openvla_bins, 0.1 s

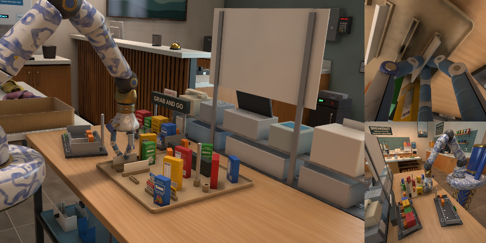R -196 111 1287, -6 96 26, -58 -24 78, 6, tips 0 -12 147, 9 6 148, -9 6 148. Base. Camera 491, 5 -97 -25

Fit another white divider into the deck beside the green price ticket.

128 128 128 128 128 128 0 128 135 124 120 123 122 138 122 122 128 128 128
